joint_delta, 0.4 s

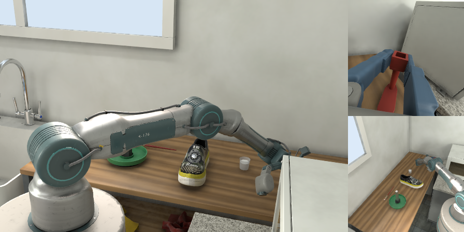R joints 32 82 45 -85 89 -54, 513 -596 100, -57 -82 -8, -82 57 2, 31. Torso joints 266. Base. Camera -534 -580 692, 84 41 -36, 45 -89 3

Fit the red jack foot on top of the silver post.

R498453565501501516469
